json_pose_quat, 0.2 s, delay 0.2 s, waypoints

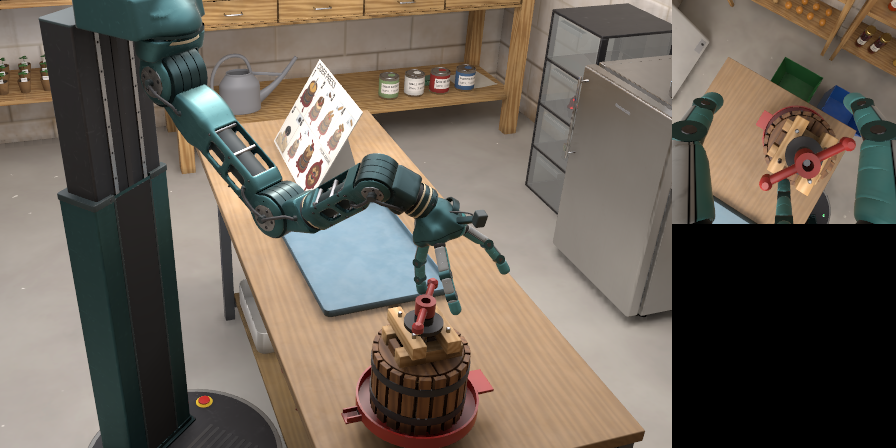R 727 -51 326, 46 -6 -88, -60 -75 -26, 148, tips 0 -84 152, 72 42 152, -77 44 151. Base. Camera 1107 -1163 1143, -42 75 -52, 86 50 2
{"arm": {"position": [0.727, -0.051, 0.326], "rotation": [0.055, -0.907, 0.347, -0.234], "gripper": 0.148, "thumb": [0.000, -0.084, 0.152], "index": [0.072, 0.042, 0.152], "middle": [-0.077, 0.044, 0.151]}, "base": [0.000, 0.000, 0.000]}

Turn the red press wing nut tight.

{"arm": {"position": [0.767, -0.052, 0.326], "rotation": [0.061, -0.905, 0.349, -0.236], "thumb": [0.000, -0.084, 0.153], "index": [0.072, 0.042, 0.153], "middle": [-0.075, 0.043, 0.152]}, "base": [0.000, 0.000, 0.001]}
